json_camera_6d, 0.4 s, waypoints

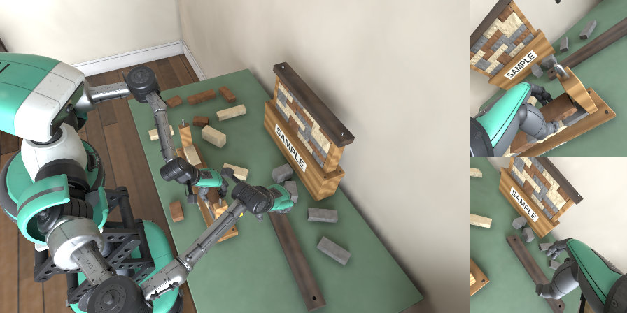R 101 153 903, 0 63 78, 76 -51 41, 64, tips 15 7 124, 24 86 126, 6 87 125, -10 40 66, -22 39 60. L -74 136 1078, 1 63 78, -92 32 -25, 38, tips 15 -20 124, 24 -72 126, 6 -72 125, -10 -43 56, -22 -42 51. Base. Camera 1837, 0 -63 -78
{"right": {"position": [0.101, 0.153, 0.903], "rotation": [-0.653, -0.586, 0.480, 0.758, -0.507, 0.411], "gripper": 0.064, "thumb": [0.015, 0.007, 0.124], "index": [0.024, 0.086, 0.126], "middle": [0.006, 0.087, 0.125], "ring": [-0.010, 0.040, 0.066], "little": [-0.022, 0.039, 0.060]}, "left": {"position": [-0.074, 0.136, 1.078], "rotation": [0.402, 0.711, -0.577, -0.916, 0.318, -0.247], "gripper": 0.038, "thumb": [0.015, -0.020, 0.124], "index": [0.024, -0.072, 0.126], "middle": [0.006, -0.072, 0.125], "ring": [-0.010, -0.043, 0.056], "little": [-0.022, -0.042, 0.051]}, "base": [0.000, 0.000, 0.000]}

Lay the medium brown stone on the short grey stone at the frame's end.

{"right": {"position": [0.102, 0.153, 0.903], "rotation": [-0.652, -0.586, 0.481, 0.758, -0.507, 0.410], "gripper": 0.064, "thumb": [0.015, 0.007, 0.124], "index": [0.024, 0.086, 0.125], "middle": [0.006, 0.086, 0.125], "ring": [-0.010, 0.040, 0.066], "little": [-0.022, 0.039, 0.060]}, "left": {"position": [-0.072, 0.143, 1.078], "rotation": [0.402, 0.700, -0.590, -0.915, 0.322, -0.242], "gripper": 0.023, "thumb": [0.019, -0.057, 0.111], "index": [0.021, -0.051, 0.119], "middle": [0.006, -0.054, 0.119], "ring": [-0.010, -0.043, 0.056], "little": [-0.021, -0.041, 0.052]}, "base": [0.000, 0.000, 0.000]}
